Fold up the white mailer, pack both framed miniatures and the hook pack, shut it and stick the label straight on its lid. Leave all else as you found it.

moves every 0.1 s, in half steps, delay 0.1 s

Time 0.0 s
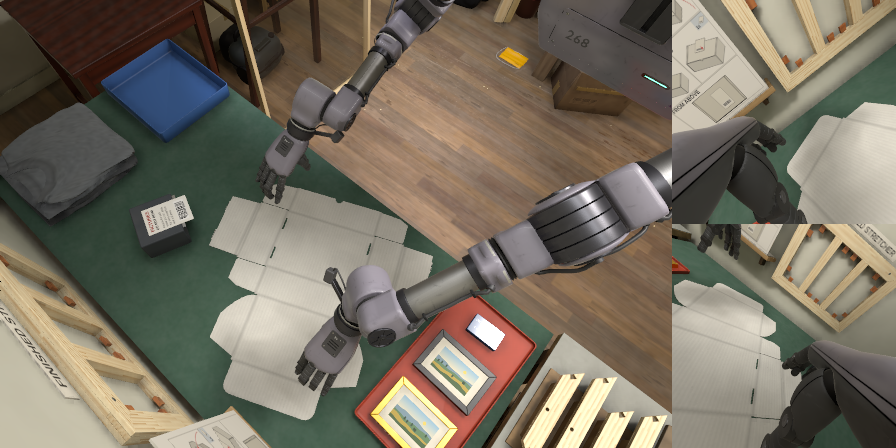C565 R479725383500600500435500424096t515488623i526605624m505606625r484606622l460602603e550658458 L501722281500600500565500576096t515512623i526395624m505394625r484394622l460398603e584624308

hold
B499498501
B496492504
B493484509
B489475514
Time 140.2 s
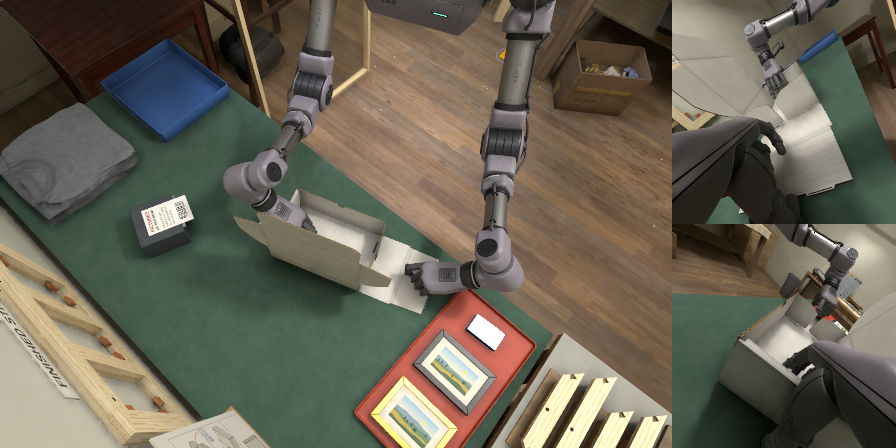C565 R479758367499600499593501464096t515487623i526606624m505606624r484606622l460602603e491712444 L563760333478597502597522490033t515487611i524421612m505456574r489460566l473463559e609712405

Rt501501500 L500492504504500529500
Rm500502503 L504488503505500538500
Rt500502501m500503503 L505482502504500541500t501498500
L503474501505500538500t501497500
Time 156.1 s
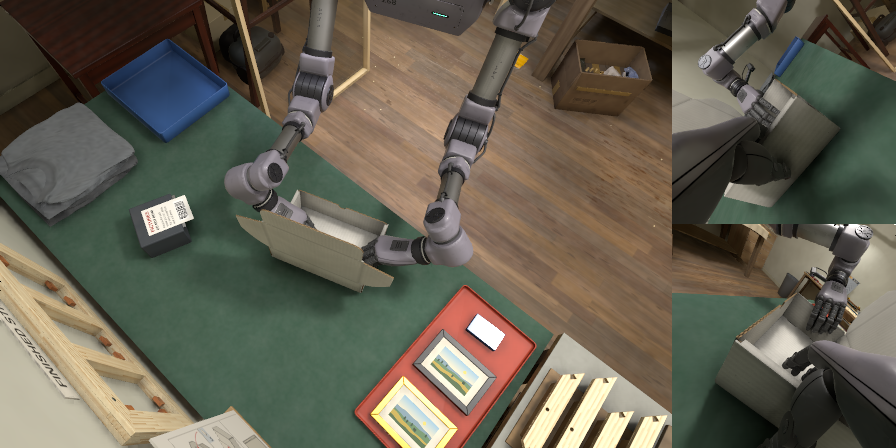C565 R480758366499600498593500463096t516492623i526606624m505606625r484606622l460602603e491712444 L535754341471594480589518459005t515447623i523427624m505427625r487426621l466424609e588716416

L498500505482496512500
Rm500485504 L497500506476496515500
L497502506474496516500
L495504507472496515500t506468481i500508499m500509497r500504500l500503500
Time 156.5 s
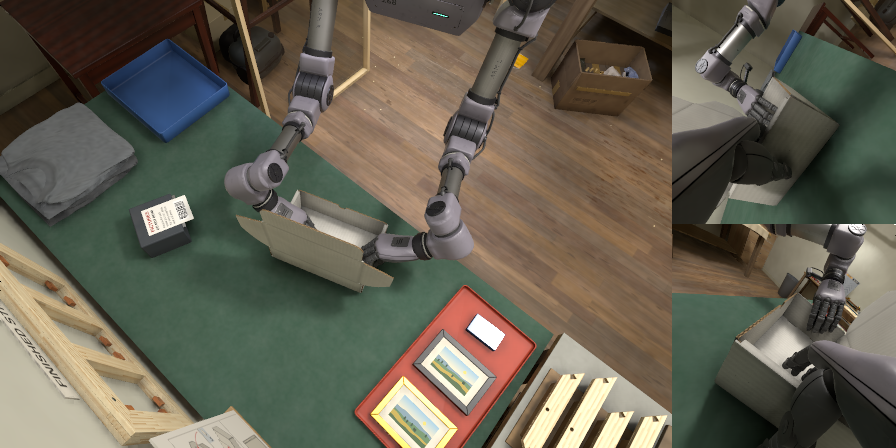C565 R480758366499600498593500463096t516492623i526606624m505606625r484606622l460602603e491712444 L535754341468589467590517459005t516448623i523428624m505428625r487426621l466424609e590720423

L492506506472496515500
L494512506480498513500
Rm500486503 L494518506t504468481i500507499r500505499l500502500
L494524506495502507500
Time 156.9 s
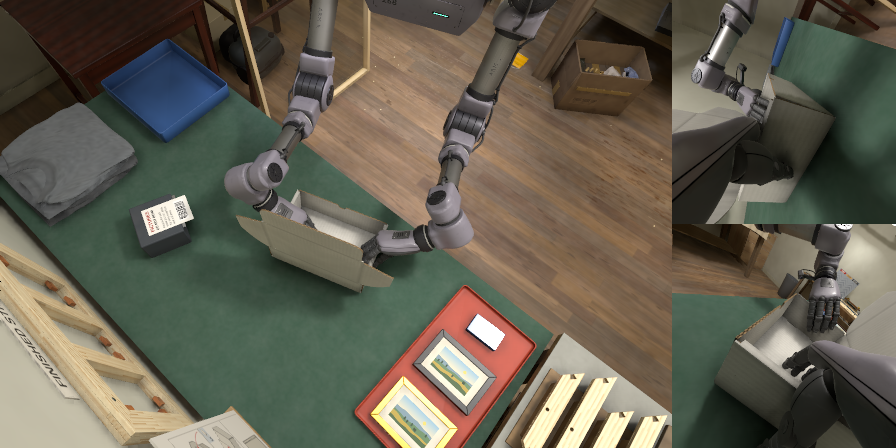C565 R480758366500600498593500463096t516492623i526606624m505606626r484606622l460602603e491712444 L534753341465582454590516460005t518448623i523428624m505428625r487427622l466425609e591722428

Rt499500500 L494530506t504466479i499510498l500502500
L494536506
Rm500487502 L496540505
Rm500488502 L496540505
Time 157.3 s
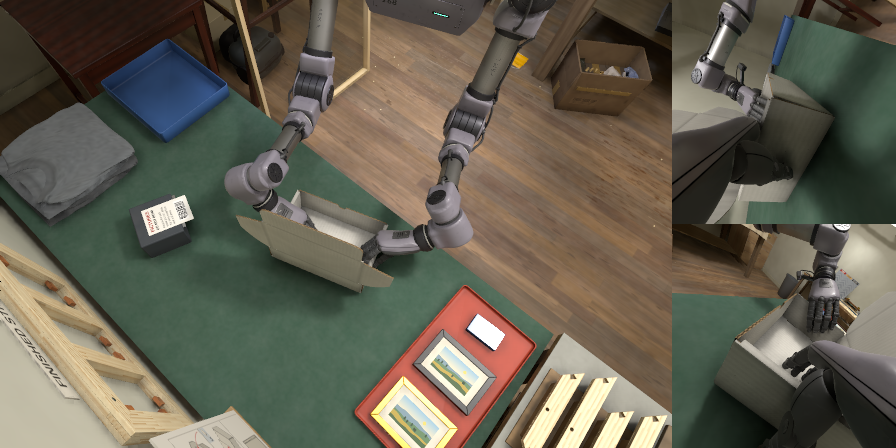C565 R480758366500600498593500464096t515491623i526606624m505605626r484606622l460602603e491712444 L534754341465581453590516460005t517449623i523429624m505428624r487427621l466424609e591722429

L496540505
Rm500488503
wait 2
Rt500501500m500488503 L496540505t504468481i500507499m500507498l500502500
L496542505t503475487i500502500m500504499r500503500
L496544505t502482492i500499501m500502500r500502500l500501500
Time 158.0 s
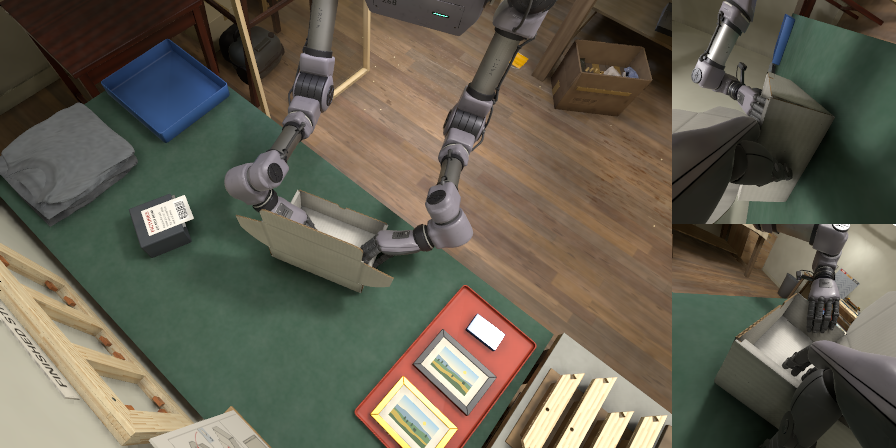C565 R480758366499600498593500464096t515492623i526606624m505606625r484606622l460602603e491712444 L534754341465581453591517461005t516449624i523429624m505429624r487427621l466424609e591723429

Rm500489503 L496544505t501486494i500497501m500501500
L496544505t501489495i500496500r500501500
L497542504t502490496i500497500m500500501
Rt501500500 L498544505t502491497i500497501
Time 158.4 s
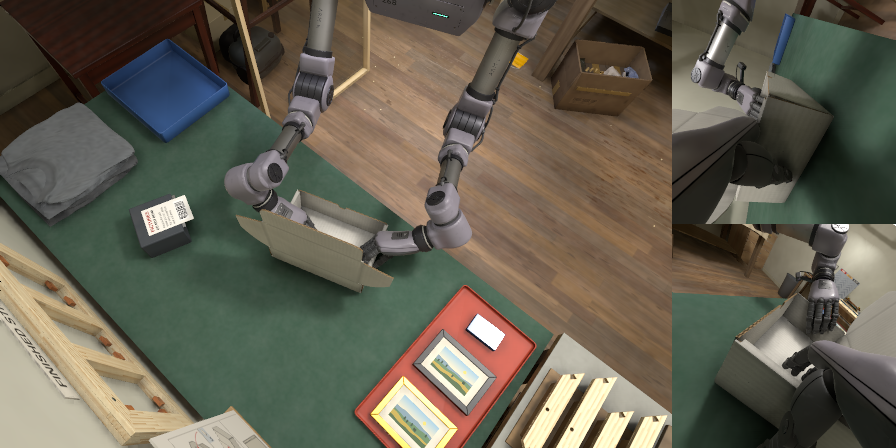C565 R480758366499600498593500464096t515492623i526606624m505606625r484606622l460602603e491712444 L534755341464581453590517461010t514452624i523424625m505429624r487427622l466425609e591723429

L500544504t502491497m500499500
L500544504t502492497i500498500r500499500
hold
Lt502492497m500499500
Lt502492498
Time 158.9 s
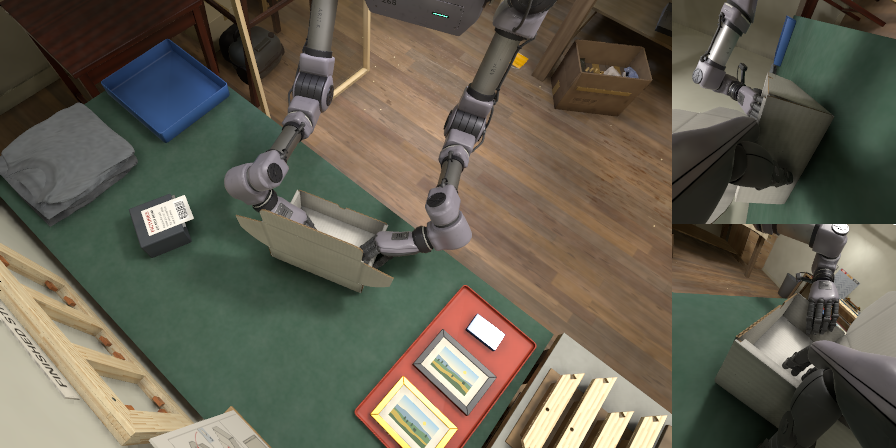C565 R480758366499600498593500464096t516492623i526606624m505606625r484606622l460602603e491712444 L533755341463581454590519460015t514453624i523420625m505428625r487427622l466425609e591722428

Lr500501500
Rt499500500
Lt502492497
hold
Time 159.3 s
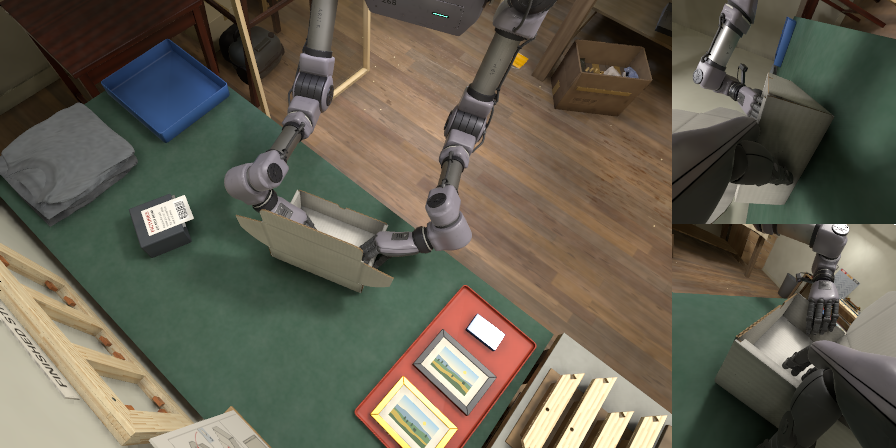C565 R480758366499600498593500464096t516492623i526606624m505606625r484606622l460602603e491712444 L533755341463581454590519460015t514454625i523420625m505427625r487428622l466425609e591722428

Rm500489504 Lr500499500
hold
hold
Rm500489503
Rt500500501
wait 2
Rt500501500 L503534505501504488500t502489496i500502500m500501500r500501500
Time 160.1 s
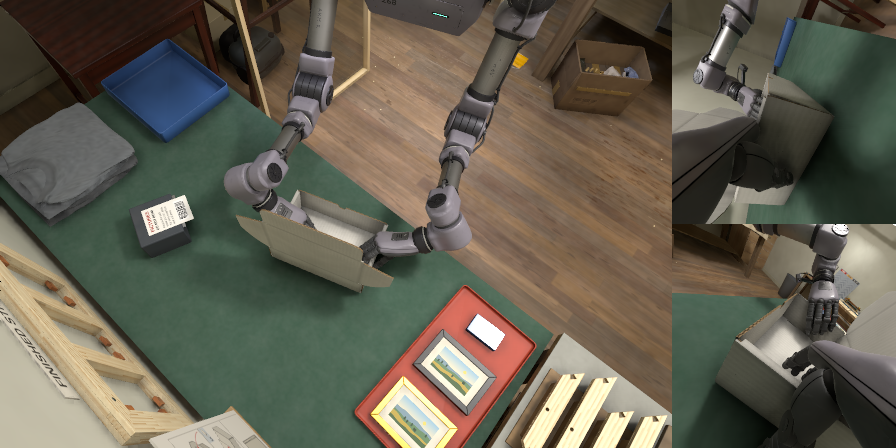C565 R480758366500600498593500464096t515491623i526606624m505606626r484606622l460602603e491712444 L533755341462581455590519460016t514454625i523420625m505427625r487427622l466425609e591722428

L502526504508504477500t504477490i499508499m500504499r500502500l500501500
L501516502513504473500t506465482i499515498m500507498r500503499l500502500
Rm500489502 L499504503515504474500t508463479i499515498m500508498r500501500l500502500
L497496504517504473500m500510497r500506499l500502500
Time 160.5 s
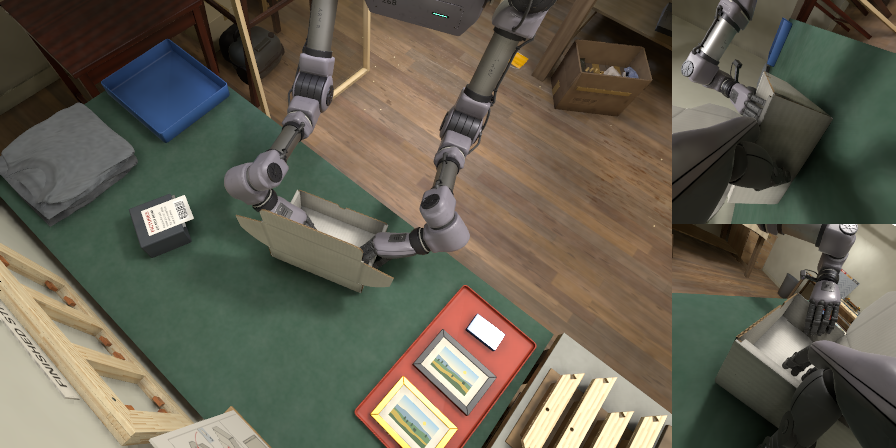C565 R480758366500600498593500464096t516492623i526606624m505606626r484606622l460602603e491713444 L534756341474589462591509459005t511449623i523428624m505429624r487428621l466426609e585719423

L496490505521504475500i499510498m500511497r500505499l500502500
L497490506518502491500t509468481i499511497l500502500
L500492504513502507500r500504499l500502500
L503494505510502515500
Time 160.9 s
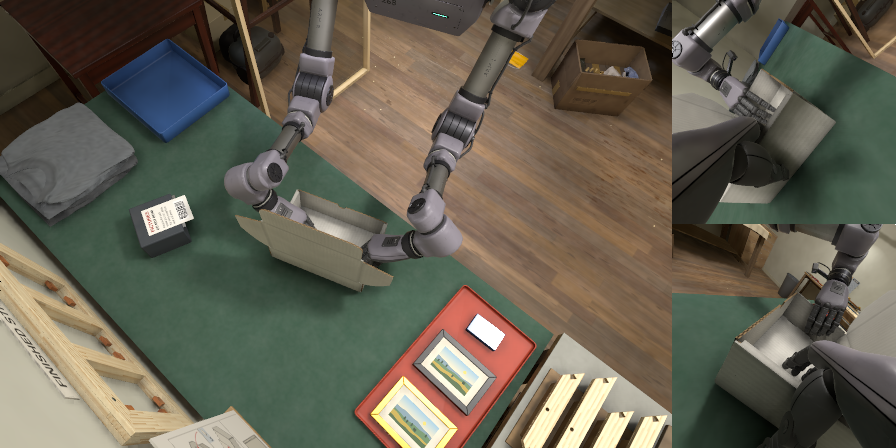C565 R480758366499600499593500464096t515492623i526606624m505606625r484606622l460602603e491713444 L534755341485595472591502458004t512447622i523428625m505429624r487429621l467428609e581716418

L502494504510500519500
L502494504510500519500
L504494503510500519500
Rm500488504 Lt510465479i500508498
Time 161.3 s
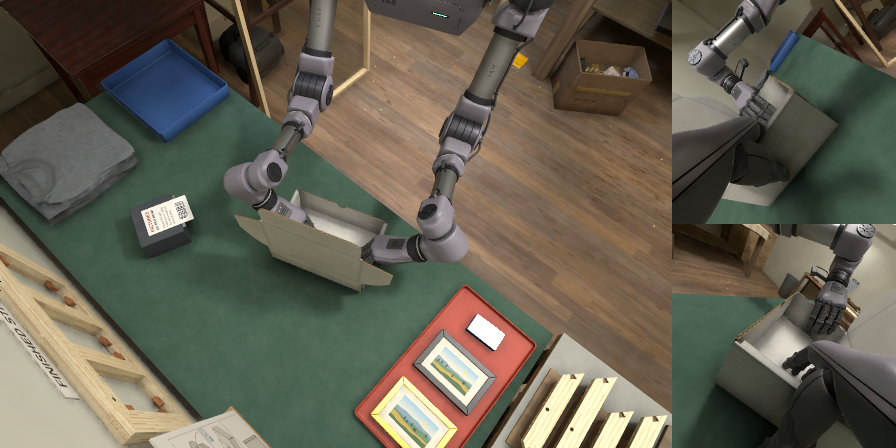C565 R480758366499600498593500464096t515492623i526606624m505607625r484606622l460602603e491712444 L534755341474594478590515459004t511449623i523430624m505431624r487430621l467428609e587716416

hold
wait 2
Rt500497500m500487503
Rt500496500 Li500507499m500508497r500502500l500502500
hold
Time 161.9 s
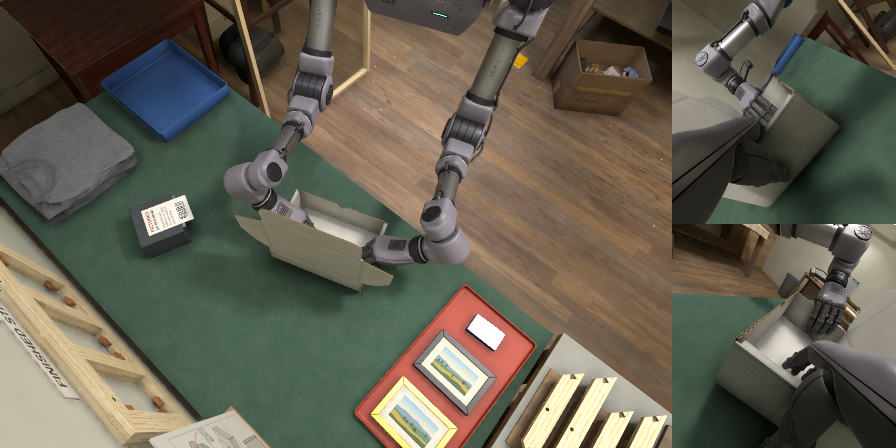C565 R480757366499600498593500464096t515491623i526606624m505608625r484606622l460602603e491712444 L534755341473594479590517460004t511450623i523430623m505431624r487430621l467428609e587716416

Rt500498499m500487503
Rm500486503 L504492503503504510500
L504492503493502513500r500501500l500502500
L502492504483500516500
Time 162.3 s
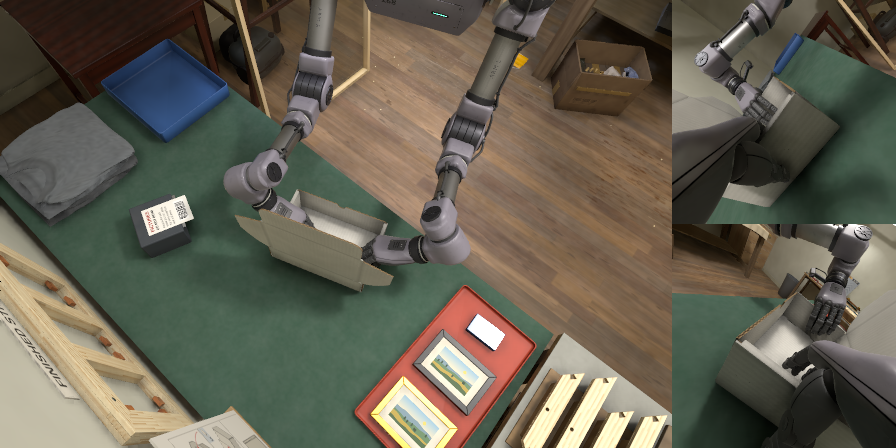C565 R480758366500600498593500464096t515487622i526606624m505607625r484606622l460602603e491712444 L534755341472594478590517459004t512450623i523430624m505431625r487429622l467428609e588717417

L502494504477498517500
Rt500502500 L500496504474498519500
Rt500503501 L498498505471498518500
Rt500504501 L498500505473498517500
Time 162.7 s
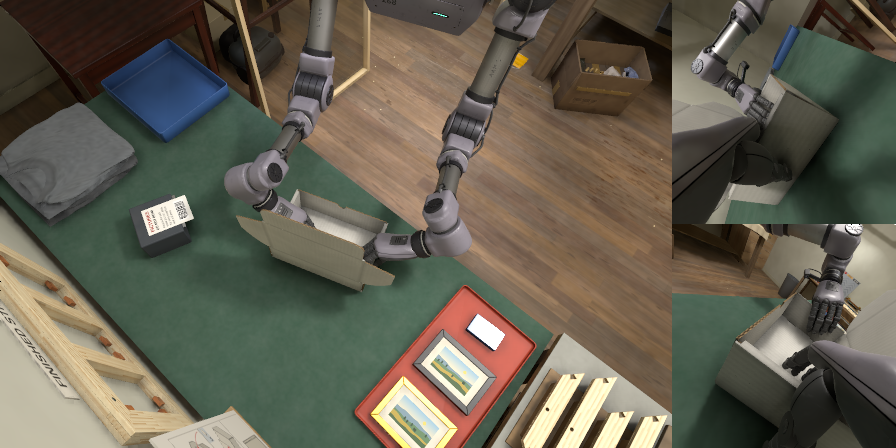C565 R480758366499600499593500464096t515487622i526606624m505607625r484606622l460602603e491712444 L534755341468588464590516460004t515450624i523431624m505431625r487429622l467427610e589720423

Rt500505502 L498504505481500515500t504464478i500505499
Rt501505502 L498510505
L497516504
Rt500502500 L497522504495504507500t502464479i500504500
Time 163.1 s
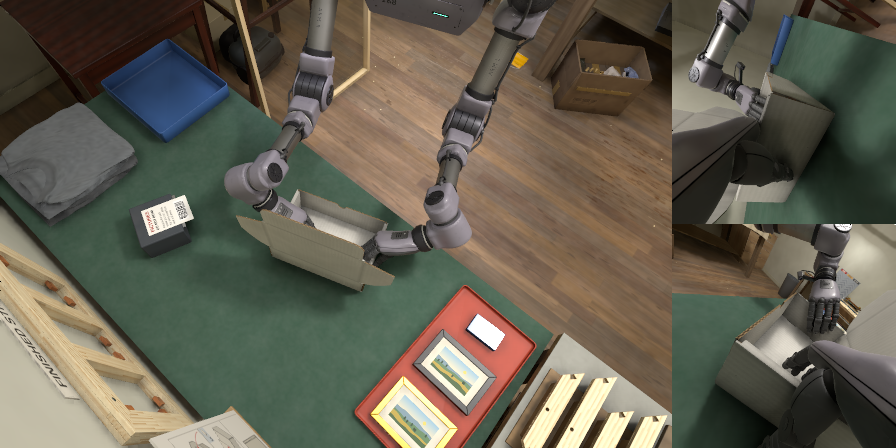C565 R480758366499600499593500464096t515492624i526606624m505606625r484606622l460602603e491712444 L534755341466582454591515460004t516451624i522431624m505431625r487429622l467427610e590722428

Rm500486504 L498526505
Rt500500499 L498532505t505464478i499508498m500507497l500502500
Rt500498499 L497532504
hold
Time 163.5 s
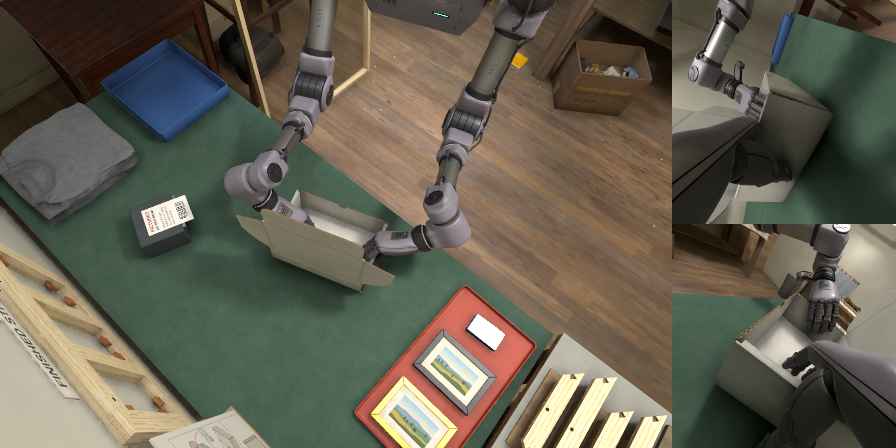C565 R480758366500600498593500464096t516494624i526606624m505606626r484606622l460602603e491712444 L534755341466582453591515461004t515450624i522432624m505431624r487429622l466427610e590722429

Rt500499500
Rt500501500m500488503
Rt500501501
Lt505467481i500506499m500506498r500503499l500501500
L497532504t504474487i500502500m500504499r500502499
Rt500500499m500488503 L497534504t503481492i500498501m500502500
Lt502485494i500496501m500501500
